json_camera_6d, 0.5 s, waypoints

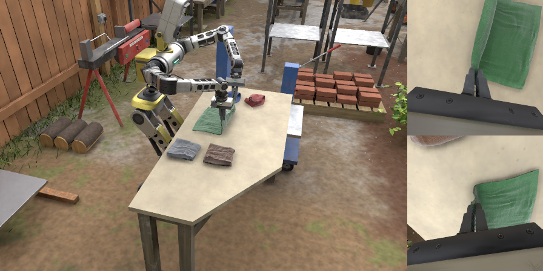R 107 -99 1812, 9 78 62, -94 -13 30, 5. L 187 -231 2011, -7 99 14, -95 -11 29, 5. Base. Camera 1803, 1 -83 -56
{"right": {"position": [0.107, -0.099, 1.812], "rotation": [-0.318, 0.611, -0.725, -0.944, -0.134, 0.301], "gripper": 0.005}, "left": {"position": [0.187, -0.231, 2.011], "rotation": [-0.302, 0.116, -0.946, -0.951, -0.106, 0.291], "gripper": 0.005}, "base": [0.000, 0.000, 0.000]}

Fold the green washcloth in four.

{"right": {"position": [0.038, -0.112, 1.834], "rotation": [-0.313, 0.610, -0.728, -0.931, -0.048, 0.361], "gripper": 0.004}, "left": {"position": [0.120, -0.242, 2.032], "rotation": [-0.338, 0.140, -0.931, -0.940, -0.004, 0.340], "gripper": 0.005}, "base": [0.000, 0.000, 0.000]}
